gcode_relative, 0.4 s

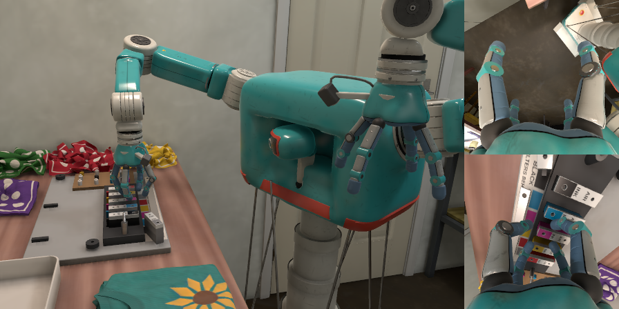R 397 -274 89, -2 1 -100, 66 -75 -2, 41, tips 0 -27 123, 27 0 123, 0 27 123, -28 0 123. L 317 333 301, 1 1 -100, 0 -100 -1, 126, tips 0 73 123, 73 0 123, 0 -73 123, -73 0 123. Base. Camera 817 598 488, -62 -73 -30, -77 64 3

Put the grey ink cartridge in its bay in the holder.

T1 G91 G1 X3.9 Y41.5 Z-0.3 A-0.7 B0.0 C-37.2 S40.9
